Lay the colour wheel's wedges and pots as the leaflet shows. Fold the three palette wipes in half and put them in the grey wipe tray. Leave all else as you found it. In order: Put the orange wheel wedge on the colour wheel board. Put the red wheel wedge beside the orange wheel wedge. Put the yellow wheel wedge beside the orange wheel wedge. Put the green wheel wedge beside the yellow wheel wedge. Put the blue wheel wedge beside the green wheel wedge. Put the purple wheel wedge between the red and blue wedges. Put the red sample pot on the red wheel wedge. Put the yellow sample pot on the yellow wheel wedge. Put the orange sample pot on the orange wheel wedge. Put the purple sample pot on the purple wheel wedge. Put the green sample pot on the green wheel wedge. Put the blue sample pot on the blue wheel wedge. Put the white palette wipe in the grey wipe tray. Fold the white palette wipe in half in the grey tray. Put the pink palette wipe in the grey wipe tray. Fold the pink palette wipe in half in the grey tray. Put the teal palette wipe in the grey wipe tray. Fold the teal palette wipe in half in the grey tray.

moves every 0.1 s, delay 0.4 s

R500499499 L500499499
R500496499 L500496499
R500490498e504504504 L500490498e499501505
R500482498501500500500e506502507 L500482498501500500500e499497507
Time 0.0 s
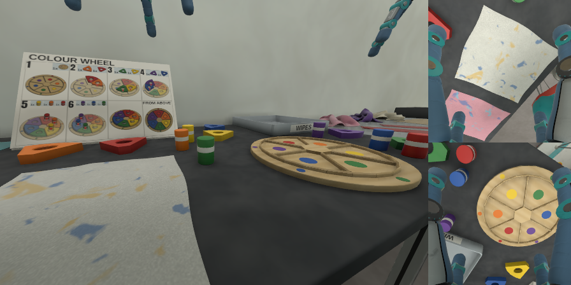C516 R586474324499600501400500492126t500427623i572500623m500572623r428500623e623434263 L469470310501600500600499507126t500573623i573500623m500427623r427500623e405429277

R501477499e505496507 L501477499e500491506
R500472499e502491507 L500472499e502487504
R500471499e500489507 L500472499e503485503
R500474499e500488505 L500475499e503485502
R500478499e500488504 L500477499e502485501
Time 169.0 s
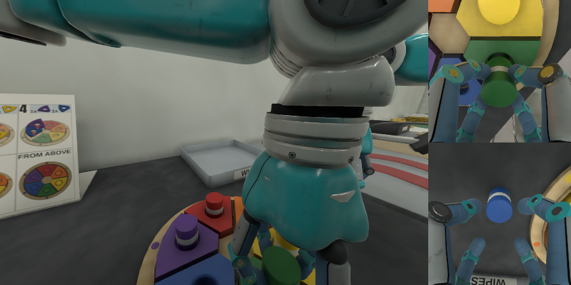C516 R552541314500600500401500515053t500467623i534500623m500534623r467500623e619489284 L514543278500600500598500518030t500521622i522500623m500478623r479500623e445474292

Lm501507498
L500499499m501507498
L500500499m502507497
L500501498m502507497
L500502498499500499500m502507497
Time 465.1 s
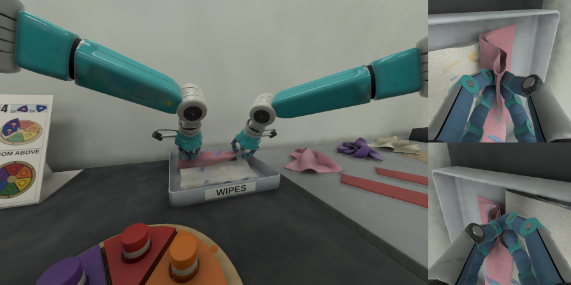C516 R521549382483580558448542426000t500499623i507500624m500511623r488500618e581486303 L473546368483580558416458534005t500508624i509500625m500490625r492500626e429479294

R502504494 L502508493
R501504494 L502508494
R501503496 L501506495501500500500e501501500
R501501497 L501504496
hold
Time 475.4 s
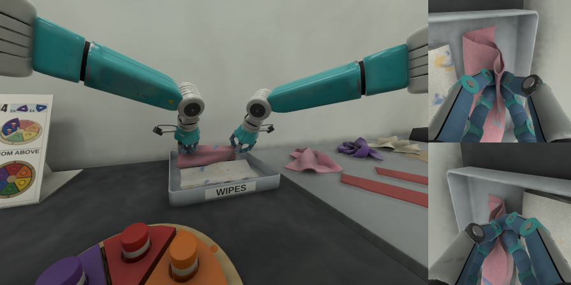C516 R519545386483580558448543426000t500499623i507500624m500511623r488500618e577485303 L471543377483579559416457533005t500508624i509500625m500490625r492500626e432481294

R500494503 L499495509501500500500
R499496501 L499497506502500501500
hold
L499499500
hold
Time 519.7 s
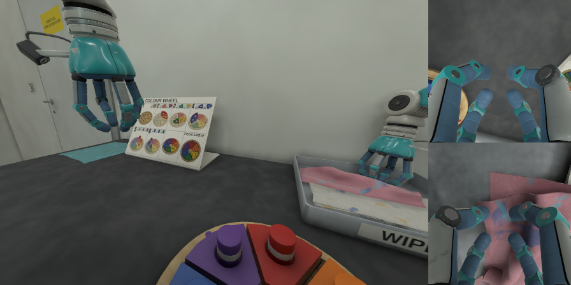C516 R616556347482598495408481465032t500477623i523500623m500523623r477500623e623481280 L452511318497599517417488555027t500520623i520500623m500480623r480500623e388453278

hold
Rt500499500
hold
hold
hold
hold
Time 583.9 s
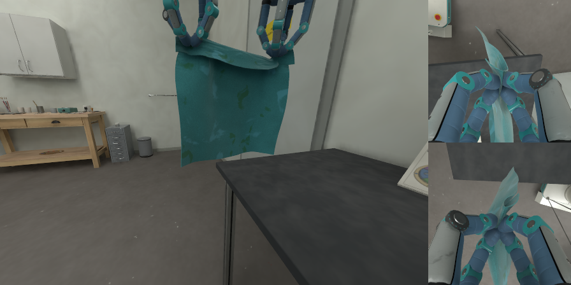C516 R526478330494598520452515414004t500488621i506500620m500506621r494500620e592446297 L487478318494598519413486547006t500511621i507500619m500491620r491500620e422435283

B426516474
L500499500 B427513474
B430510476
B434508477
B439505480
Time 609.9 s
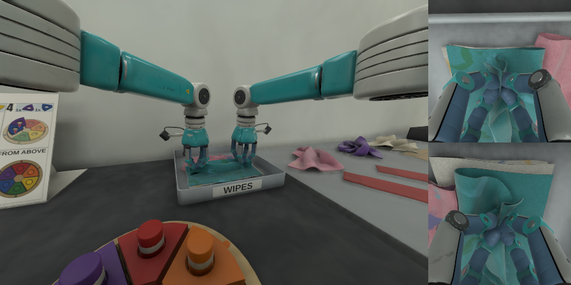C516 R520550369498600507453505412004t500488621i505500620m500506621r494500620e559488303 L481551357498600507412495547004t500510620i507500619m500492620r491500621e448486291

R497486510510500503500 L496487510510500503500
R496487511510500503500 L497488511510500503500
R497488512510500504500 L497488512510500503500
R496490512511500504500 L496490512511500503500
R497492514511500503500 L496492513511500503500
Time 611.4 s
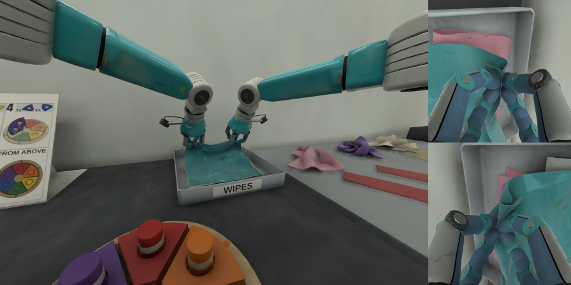C516 R514538389482581556449541424004t500488621i505500620m500506621r494500620e570485304 L475539378483581556416459534004t500510620i508500620m500492620r491500620e440477293

hold
hold
hold
R501501499 L500500499
R502503498 L500503498
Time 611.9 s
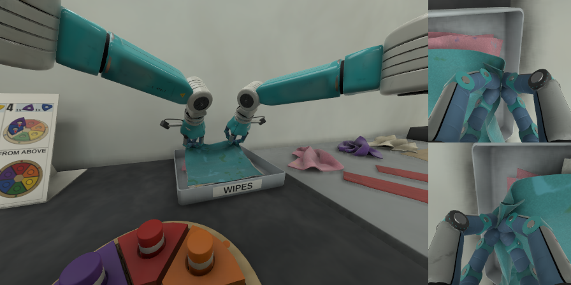C516 R513538392481578560449544427004t500488621i505500620m500506621r494500620e569487304 L474539381482578560416455532004t500510620i508500620m500492620r491500620e441478293

R502506497 L500506497
R502508496 L500508496
R503509493499500500500 L501509493499499500500
R504507491498500499500 L501508491498499499500
R504504489497500499500 L502505489497500499500
R503502488497500499500 L502502487496500499500
R503501487496500499500 L503500486496500499500
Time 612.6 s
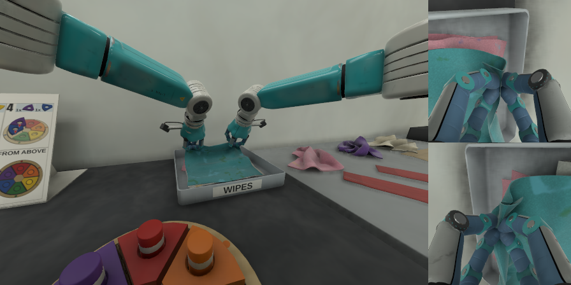C516 R514541391481578560449545427004t500488621i505500620m500506621r494500620e570488304 L474542380482578560417455532004t500510620i508500620m500492620r491500620e441480293

R504501487496500499500e507495500 L503500487496500499500
R504501487495500499500 L503501488496500499500
R503501488495500498500 L503501488495500498500
R503501488494500498500 L503501488493500498500
R503501489492500498500 L503501488492500498500
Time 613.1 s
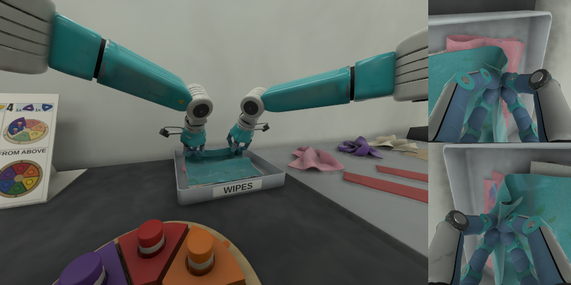C516 R516544386483581556449541424004t500488621i505500620m500506621r494500620e574489303 L476546374483581556416459534004t500510620i508500620m500492620r491500620e438479293

R502501489492500498500 L503502488492500498500
R502501489492500497500 L503502489492500497500
R502501490492500497500 L502501490492500497500
R502501492492500498500 L502501492493500498500
R501502493492500498500 L501501493493500498500
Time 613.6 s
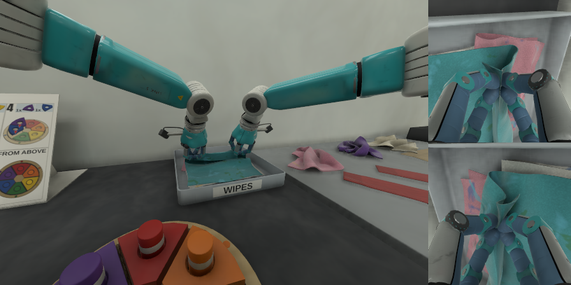C516 R518546379485587547451534420004t500488621i505500620m500506621r494500620e576487303 L477547368485587547414465538004t500510620i508500620m500492620r491500620e437479294

R501501493492500498500 L502502493492500498500
R501501494493500497500 L501502494492500498500
R501501495493500497500 L502501494493500497500
R501501495494500498500 L501500495494500498500
R501500496495500499500 L501500496495500499500
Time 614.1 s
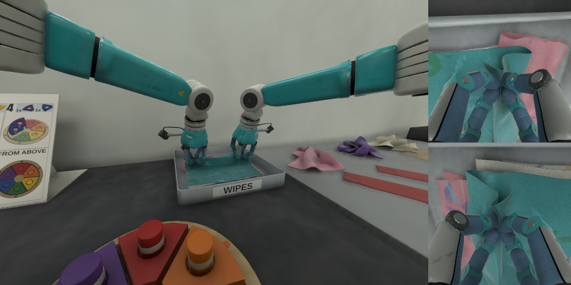C516 R519548374490594532452523415004t500488621i505500620m500506621r494500620e572487304 L479549363490594532413476543004t500510620i508500620m500492620r491500620e437481293

R501500497497500499500 L501500497497500499500
R500500497498500499500 L500499498498500499500
R500499498
hold
hold
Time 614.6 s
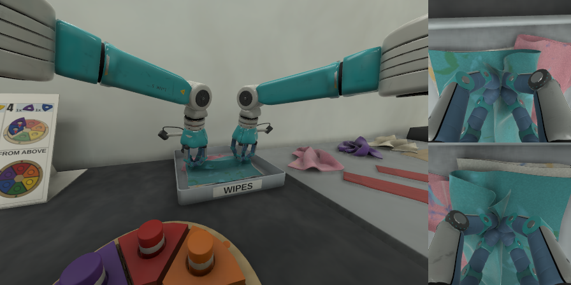C516 R519549372493597522453516413004t500488621i505500620m500506621r494500620e568487304 L479550360493597521412484545004t500510620i508500620m500492620r491500621e439482293

hold
hold
R500498499499500500500 L501499499499500500500
R500498499498500500500 L501498499498500499500
R499498499496500499500 L501498499497500499500
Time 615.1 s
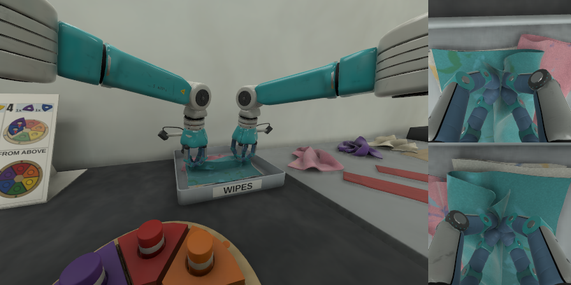C516 R519550371494598520453515413004t500488621i505500620m500506621r494500620e567487304 L479551360494598520412485545004t500510620i508500620m500492620r491500621e440483293

R499498498495500498500 L501498499496500499500
R499497498495500498500 L502498498495501499500
R499497498495500499500 L502497498494500498500
R499498498494500499500 L503496499495500498500
R499498498494500498500 L502497498495500498500e534507488
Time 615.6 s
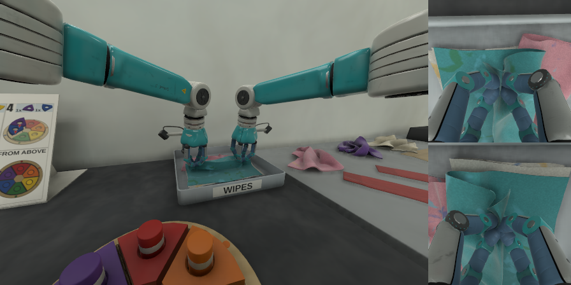C516 R519550371495599515453511412004t500488621i505500620m500506621r494500620e564487304 L480551360495599516412488546004t500510620i507500619m500492620r491500621e441483293

R499498498495500498500 L501499497
R499498497496500499500e461500491 L500499497e511503496
R500498496e471500492 L498498498499500500500e503501499
R500498497499500499500e486500496 L499498498
R502498498
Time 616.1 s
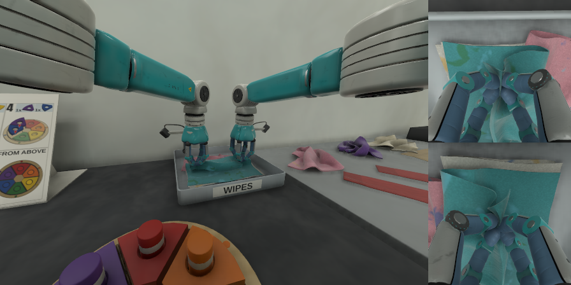C516 R519549370498600505454504412004t500488621i505500620m500506621r494500620e552487303 L481550359498600506412496546004t500510620i507500619m500492620r491500621e453486289

hold
L500498499
hold
hold
hold
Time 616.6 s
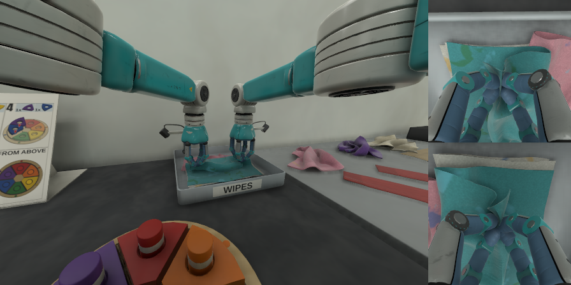C516 R519549369499600502454501411004t500488621i505500620m500506621r494500620e541487299 L480550358498600505412496547004t500510620i507500619m500492620r491500621e456487288

hold
Re507500502
R500500500501501500500e521500506 L500500499e494500502
R501502500502501500500e531501509 L500502499501500500500e489500504
R500503499503500501500 L499503499
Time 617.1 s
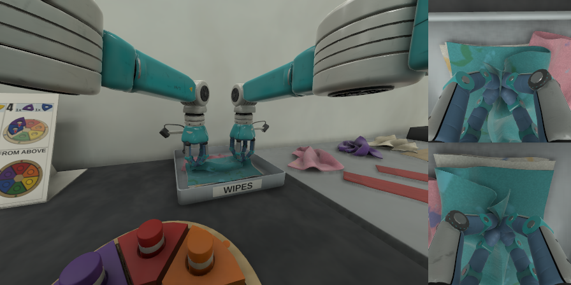C516 R519549369499600502454501411004t500488621i505500620m500506621r494500620e540487299 L481550358498600505412496547004t500510620i507500619m500492620r491500621e456487288

R499503499503500501500 L500504499501500500500
R500504498503500501500 L500504499502500501500
R500504498 L501504499
R501503499501500501500 L500504499
R500503499501500501500 L500505498
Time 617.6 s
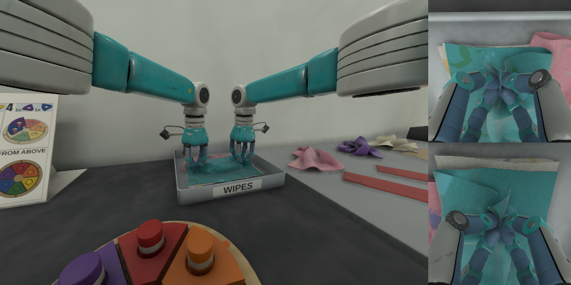C516 R519550370499600505453504412004t500488621i505500620m500506621r494500620e551487302 L480552358498600506412496547004t500510620i507500619m500492620r491500621e453487290

R501503499 L499504499501500500500
R501504499 L500504499
R501503499 L499503499
R501502499 L499503498
R501501499501500500500
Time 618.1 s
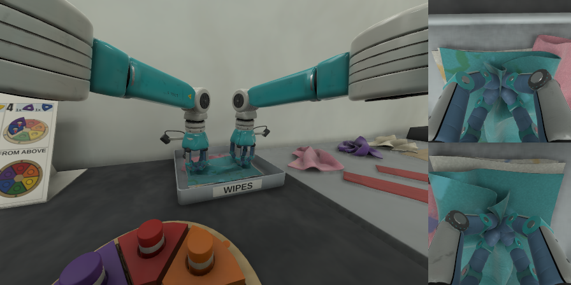C516 R519553370497600508453506412004t500488621i505500620m500506621r494500620e556489303 L481555358497600507412494547004t500510620i507500619m500492620r491500621e452488290

L500500499
hold
hold
hold
hold
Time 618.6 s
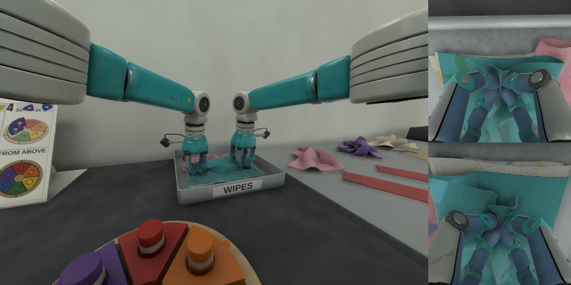C516 R519554370497600509453506412004t500488621i505500620m500506621r494500620e557490303 L480557358497600508412494546004t500510620i507500619m500492620r491500621e451489290

R501500498499500500500t500511494i485500490m500483488r515500490 L500498498t500490494i485500491m500515490r517500489
R502499497t500505498i495500496m500493495r506500496 L499498497499500500500t500497498i494500497m500506496r508500495
R502499496499500499500t500496501i508500502m500507501r492500502 L499498496t500505502i506500502m500494502r496500501
R503498497499500499500t500494502i513500503m500512502r488500503 L500499495499500499500t500509502i511500503m500489503r491500502
R503498497t500490502i517500503m500514502r483500503 L499499496499500499500t500511502i515500503m500486503r487500502
R503497497499500500500t500494502i510500502m500509502r490500502 L499498496t500507501i510500502m500490502r491500502
